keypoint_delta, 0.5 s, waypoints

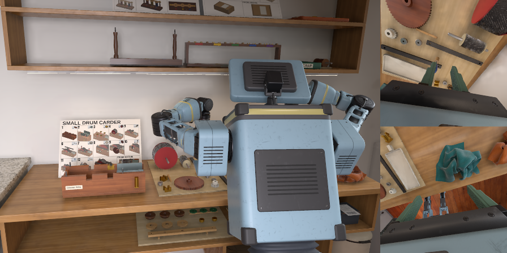R 489 374 1509, 0 100 0, 99 0 11, 110. L 79 489 1642, 0 100 -1, -38 1 93, 36. Base. Camera 654, 1 24 97, 100 -2 0

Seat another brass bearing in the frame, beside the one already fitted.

R500500500 L641569558495499500502500503 B500500500
